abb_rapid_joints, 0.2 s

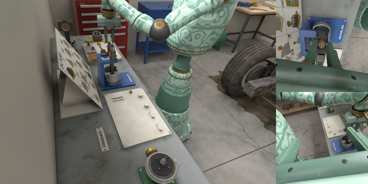R joints 59 42 -43 115 -84 79 -65, 365 -49 450, -17 90 -40, 98 21 6, 110. L joints 58 23 -49 86 111 -143 -162, 500 171 232, 0 1 -100, -99 -14 0, 21. Torso joints 514. Base. Camera 460 1061 612, -12 -77 -63, -99 9 8
T_ROB_R: MoveAbsJ [59.0,42.4,-42.6,115.0,-84.4,79.4,-64.6], vmax, fine, tool0;
T_ROB_R: g_MoveTo 110.0;
T_ROB_L: MoveAbsJ [57.7,23.4,-48.6,85.6,110.8,-143.0,-161.7], vmax, fine, tool0;
T_ROB_L: g_MoveTo 21.3;
Set_torso [513.5];
Set_base [0.0,0.0,0.0];

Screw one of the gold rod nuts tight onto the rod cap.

T_ROB_L: MoveAbsJ [59.9,24.8,-52.2,85.2,110.9,-138.8,-137.7], vmax, fine, tool0;
Set_base [0.0,-0.1,0.0];
